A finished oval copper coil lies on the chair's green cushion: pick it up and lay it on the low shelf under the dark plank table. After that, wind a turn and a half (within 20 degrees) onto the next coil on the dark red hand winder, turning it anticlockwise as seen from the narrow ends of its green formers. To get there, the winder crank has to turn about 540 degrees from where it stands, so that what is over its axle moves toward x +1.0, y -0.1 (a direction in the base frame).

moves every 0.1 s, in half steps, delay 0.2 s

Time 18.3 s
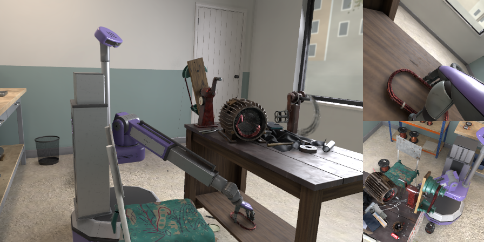C511 R594702602500600500591500542083t515498622i521596621m504596623r487595620l472592603e550643598

R498504500m500501500r500501500l500501500
Rt500499500i500501500m500501500r500501500l500502499
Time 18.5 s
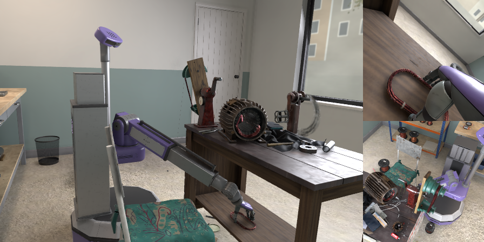C511 R594703602500600500591500542085t514497622i521597621m504597623r487597620l472592603e550643599

Rt500498500m500501500r500501500
Rt500494500i500504499m500506500r500505500l500504498
Rt501491500i500507498m500509500r500507500l500507496
Rt501491500m500510500l500507496
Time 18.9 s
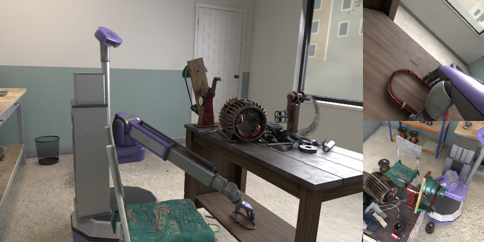C511 R594703602500600500591500542086t514497622i521598621m504598623r487598620l472593603e550643599

Rt501493499i500503499m500508499r501504500l499506497
hold
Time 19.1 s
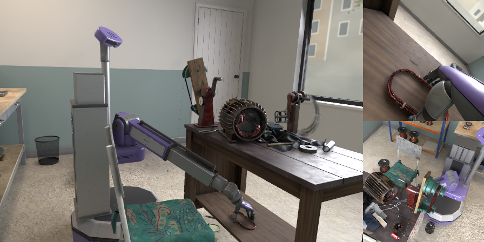C511 R594703602500600500591500542093t515491622i521602619m504603623r487603620l472598600e550643599

hold
R498498498t501500500m501500500
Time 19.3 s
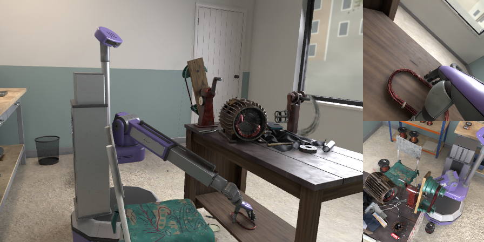C511 R594703602500600500591500542093t515487622i521604619m504608623r487605620l472601599e550644599

R498492498m501499501
R492478496t500501500m501498501
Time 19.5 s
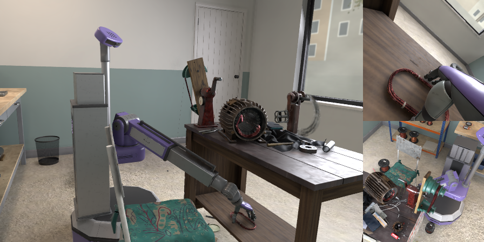C511 R594703602500600500591500542093t515487621i521604619m504609622r488606620l471602598e550644598

R484460495502502496500t500502500m500497500
R467442487506502494500t499503500m499497500
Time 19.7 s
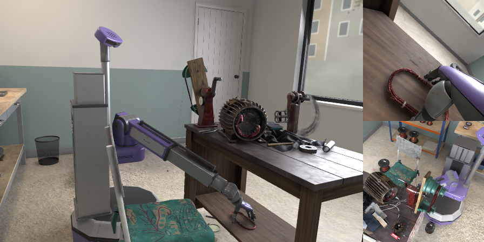C511 R594702602500600500591500542093t516487622i521604619m504609623r488606620l471602598e549642598

R451430482510502490500
R437422479511502487500
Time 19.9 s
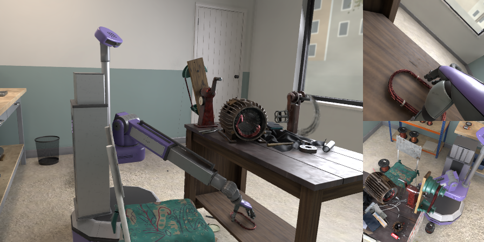C511 R592698601502600501591498541093t515488622i521604619m505607623r488606620l471602598e545638597

R427416475511504483500m500499500
R423416474511504483500
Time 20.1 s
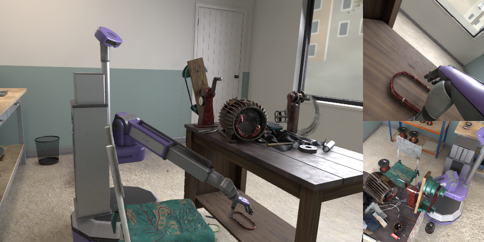C511 R586690599506600505591493541093t515490622i521604619m504606623r488606620l471602598e537632594

R421416474511504483500
R425414473511502485500
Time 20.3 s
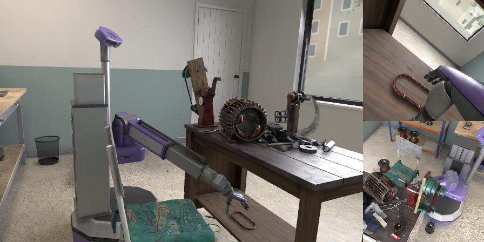C511 R579681597512599508591486539093t515490622i521604619m504605623r488606620l471602598e527627592

R425412473509504488500
R427412475510504490500
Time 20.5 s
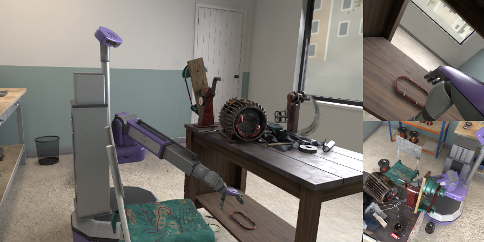C511 R571673594518598512590479537093t515490622i521604619m504605623r488606620l471602598e517621589

R431410475508504490500
R431408475508504492500
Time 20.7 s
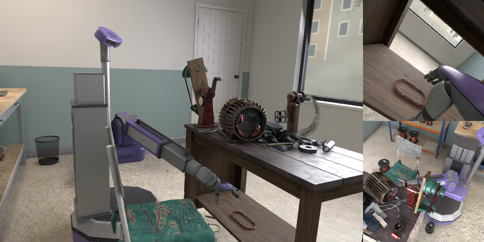C511 R564663592523596514590474535093t515490622i521604619m504605623r488606620l471602598e508615587

R433408477508504494500
R435406479508506496500
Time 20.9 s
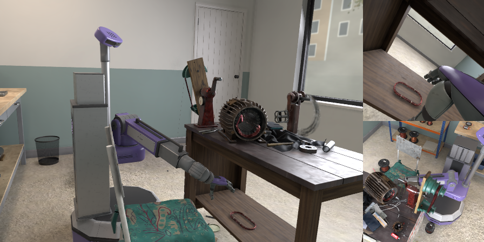C511 R557654589527595517589469533093t515490622i521604619m504605623r488606620l471602598e500608585

R437404479506506496500
R437404481506506498500
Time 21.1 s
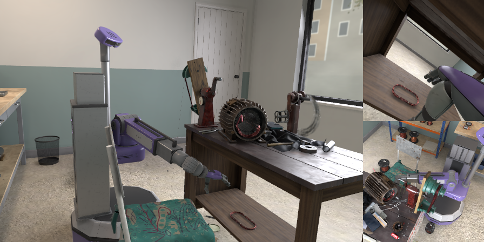C511 R550644587529594519589466531093t515490622i521604619m504605623r488606620l471602598e493601584

R439402485506506498500
R443400489504506498500
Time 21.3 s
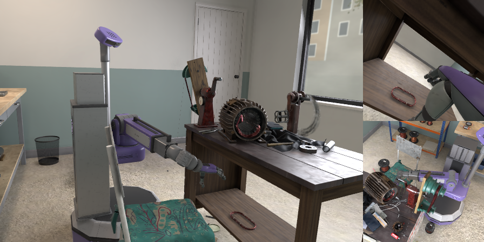C511 R543634585531593520589464528093t515490622i521604619m504605623r488606620l471602598e487594583

R446398493504508498500
R450396498504508496500
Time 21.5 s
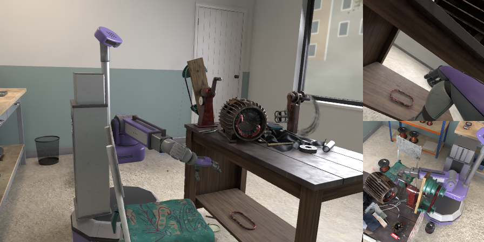C511 R537624584533592521589463525093t515490622i521604619m504605623r488606620l471602598e481586583

R456394504504508494500
R464392508502508494500
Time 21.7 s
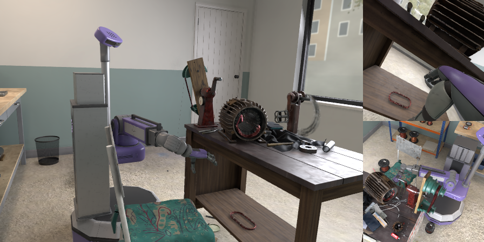C511 R531613583534592521590462522093t515490622i521604619m504605623r488606620l471602598e475578584

R473390513502506492500
R481388519502504490500
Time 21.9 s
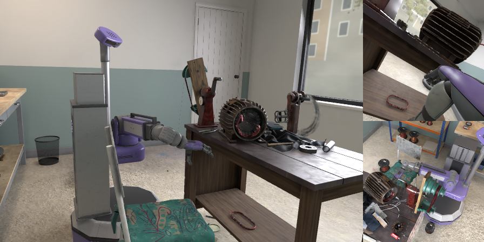C511 R527603584537591520589459519093t515490622i521604619m504605623r488606620l471602598e470570586

R489388523502500490500
R495388526502498490500
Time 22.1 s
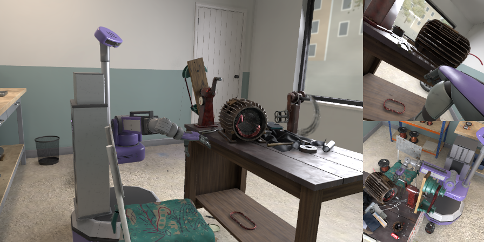C511 R524591585540589520588456517093t515490622i521604619m504605623r488606620l471602598e467562589

R503390530502496492500
R512390534502492492500
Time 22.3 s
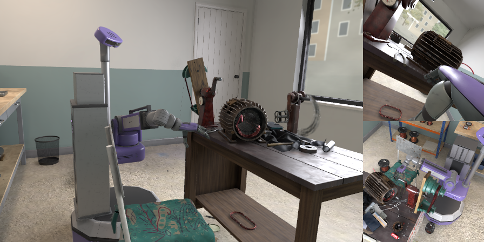C511 R523579587543588520587453517093t515490622i521604619m504605623r488606620l471602598e466554590

R518390537502490492500
R522390541502488492500
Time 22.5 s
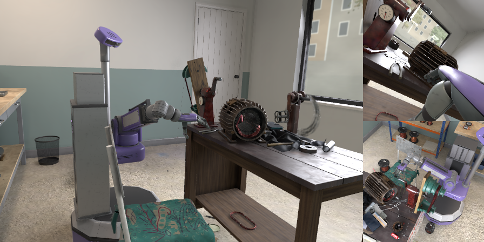C511 R524568591545587520585451518093t515490622i521604619m504605623r488606620l471602598e466546592

R524392543500486494500
R526394545500486494500
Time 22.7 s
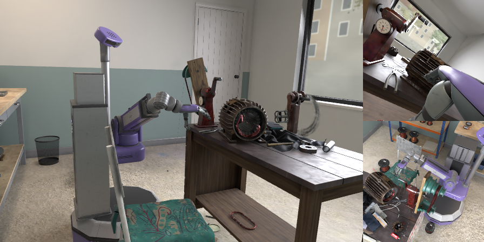C511 R525557595547586522583449522093t515490622i521604619m504605623r488606620l471602598e468537593

R526396549500488492500
R526400553500488490500
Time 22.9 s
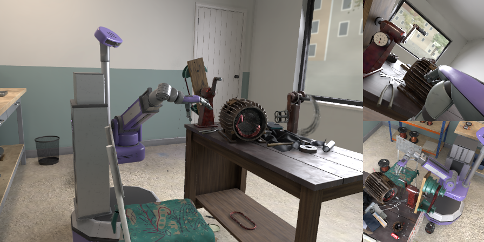C511 R528546599547585524581448526093t515490622i521604619m504605623r488606620l471602598e471528595

R529400555500490490500
R531402559499490488500
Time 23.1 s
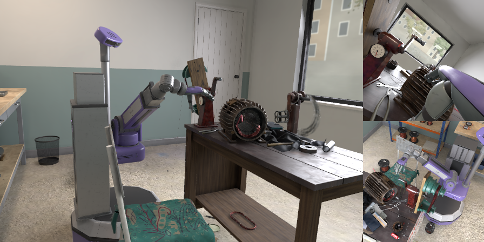C511 R530536604548584525579446530093t515490622i521604619m504605623r488606620l471602598e474521597

R533406563499492488500
R535410568499492486500
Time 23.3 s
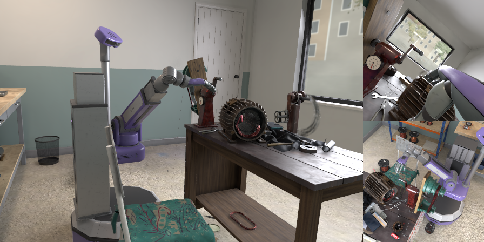C511 R533525610550582527576443533093t515490622i521604619m504605623r488606620l471602598e476513600

R539418572499492486500
R539430572499492486500
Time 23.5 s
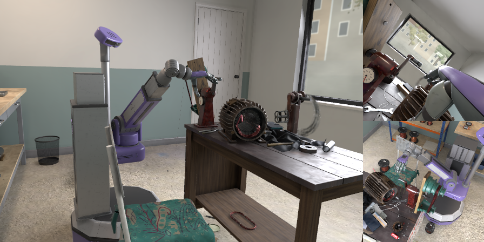C511 R537516616553580527572441535093t515490622i521604619m504605623r488606620l471602598e480507605

R537444568499494488500
R531458557500496490500
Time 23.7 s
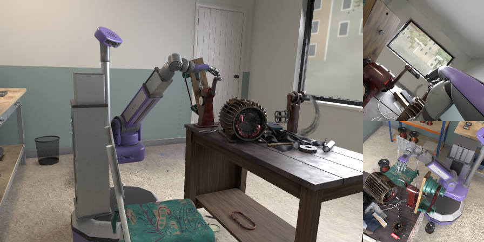C511 R541507624556578529568438538093t515490622i521604619m504605623r488606620l471602598e483501610

R522472539
R511484522500498496500
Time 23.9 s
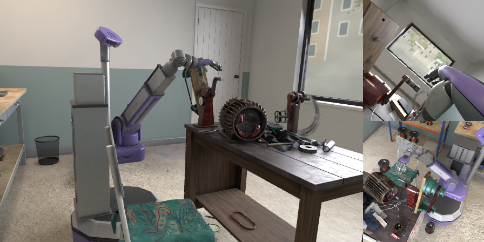C511 R544502631558576529565435539093t515490622i521604619m504605623r488606620l471602598e486499615

R504494510
hold
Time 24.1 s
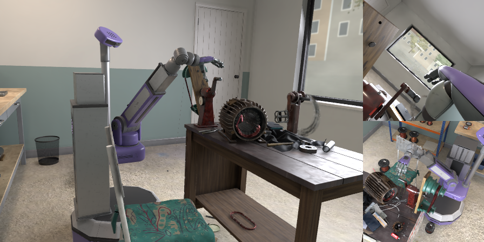C511 R546500634559575529564434540093t515490622i521604619m504605623r488606620l471602598e487497616

hold
hold
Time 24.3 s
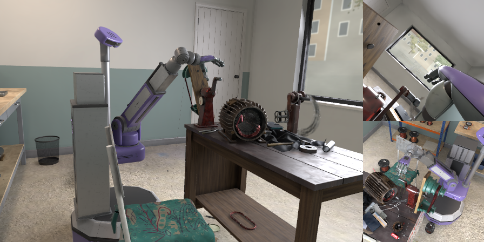C511 R547499635559575530563434540093t515490622i521604619m504605623r488606620l471602598e487497617

hold
hold
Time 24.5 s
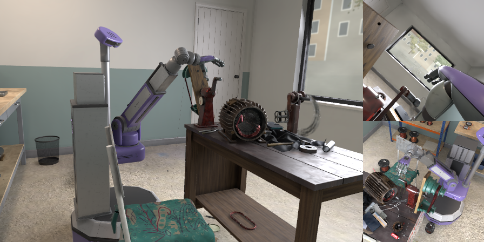C511 R547499635559575530563434540093t515490622i521604619m504605623r488606620l471602598e487498617

Ri499500500m500495501r500499500
Ri497500500m500476499r500482503l501494503
Ri495499500m501447485r500455497l503469507
Rm502442471r502434472l507443495
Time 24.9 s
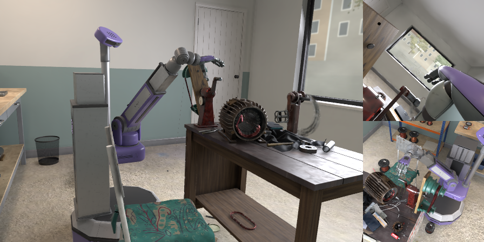C511 R547499635559575530563434540093t515490622i520604619m504598623r488602620l472601599e487498617

Rm502459471r503446462l509440475
Rm502480477r503469462l508460470
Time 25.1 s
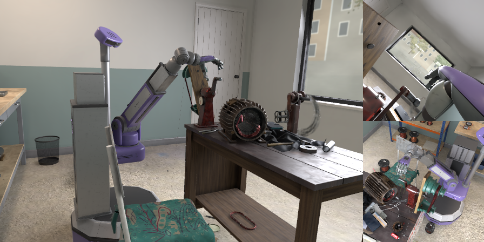C511 R547499635559575530563434540075t515490622i517603619m504557612r488563618l474573605e487498617

Ri499500500
Rm500496493l502496488
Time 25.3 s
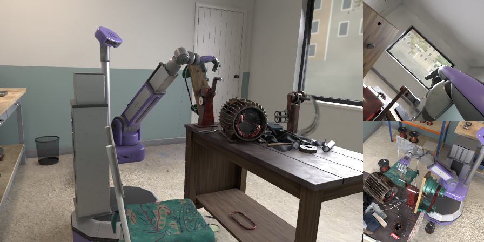C511 R547499635559575530563434540067t515490622i516603619m506540594r490534588l479537584e487498617

Rt500503500i499499500r500499496l502498493
R504504502t501507500i500496501l502499495
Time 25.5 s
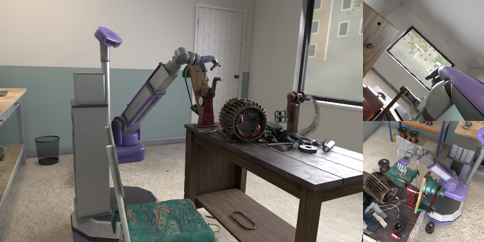C511 R547499635559575530563434540065t515490622i516603619m506537589r491532580l480533576e487498617

R508510504t501510500i500493502
R516520507t500511500i500491502
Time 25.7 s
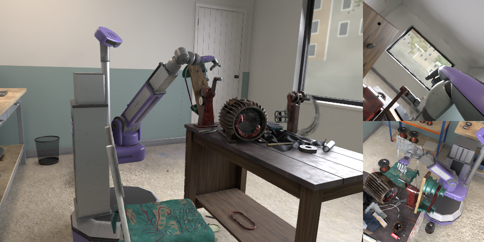C511 R547500635559575530563434540061t515493622i515602619m506536587r491531579l481532571e487498617

R522528509t500511500i500493502
R527532513502500500500t500511500i500495501
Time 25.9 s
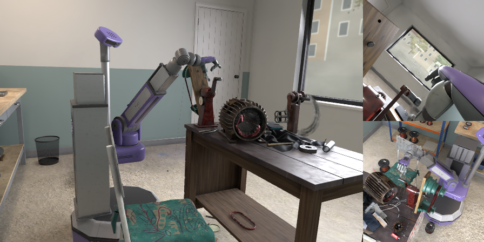C511 R549502635559575530563434540052t515500622i515597620m506536587r491531578l481532571e489499617

R527534513t500511500i500496501
R523530513t500508500i500493501
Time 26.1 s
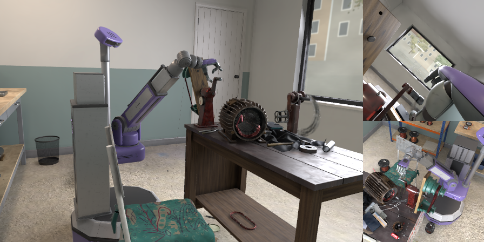C511 R551505637559575530563434540044t515506622i515593621m506536587r491531578l481532571e491503618

R518524509t500506500i500493501
R512514507t500504500i500492501
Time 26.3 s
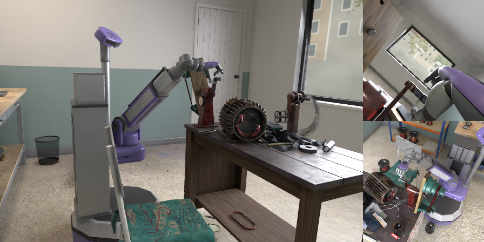C511 R554508638559575530563433540036t515512622i515590622m506536587r491531578l481532571e493506619

R508508504t500504500i500491501
Ri500490500
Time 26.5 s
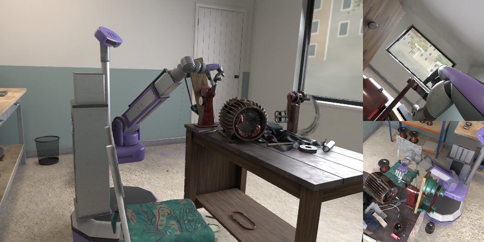C511 R555510639559575530563433540031t515515622i516585623m506536587r491531578l481532571e494507620

Rt499504500i499493500
Rt500505500
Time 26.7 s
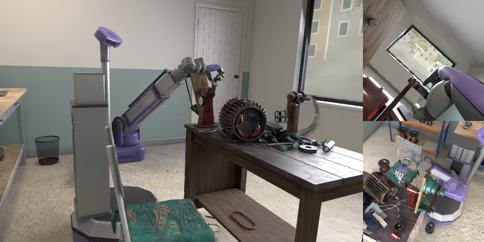C511 R556511639559575530563433540026t515517622i516579623m506536587r491531578l481532571e494508620

Rt500505500i500496500
Rt500498500i500495500m500500499
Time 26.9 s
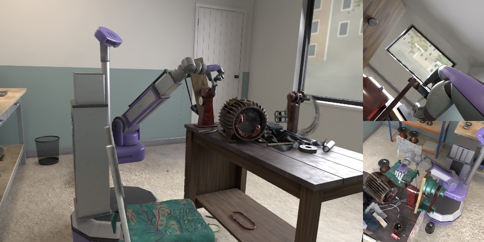C511 R556511639559575530563433540022t515519622i515576623m506536587r491531578l481532571e494508620

Rt501509497i502483498m501499496r500499496l501500497
Rt500499500i500499500m501500500r500500499l501500500
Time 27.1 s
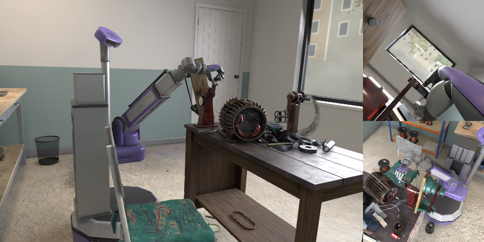C511 R556511639559575530563433540019t515521622i515574623m506536587r491531578l481532571e494508620

Rt500503500i500499500m500500501
Rt500497501i499507501
